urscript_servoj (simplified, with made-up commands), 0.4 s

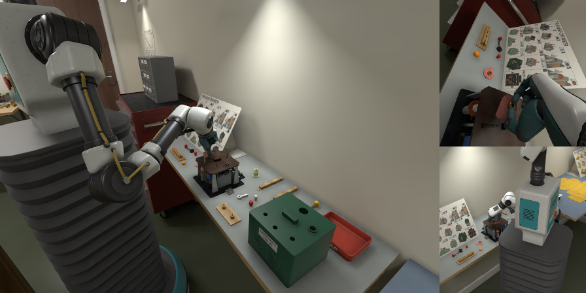R joints -14 26 127 37 -69 -38, 373 -255 928, 22 -14 -97, 65 76 4, 3, tips 18 33 106, 18 58 108, 7 45 63, -10 43 56, -22 41 51. Torso joints 455. Base. Camera -181 -775 1333, 69 57 -44, 63 -78 -3
servoj([-0.2438, 0.4544, 2.2187, 0.6529, -1.2078, -0.6599])
rq_move(247)
set_thumb([0.018, 0.033, 0.106])
set_index([0.018, 0.058, 0.108])
set_middle([0.007, 0.045, 0.063])
set_ring([-0.010, 0.043, 0.056])
set_little([-0.022, 0.041, 0.051])
set_torso([0.455])
set_base([0.000, 0.000, 0.0000])

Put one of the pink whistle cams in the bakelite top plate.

servoj([-0.2467, 0.4613, 2.2177, 0.6658, -1.2094, -0.6685])
rq_move(255)
set_thumb([0.019, 0.041, 0.102])
set_index([0.020, 0.049, 0.103])
set_ring([-0.011, 0.042, 0.056])
set_little([-0.021, 0.041, 0.052])
set_base([0.000, 0.000, -0.0005])
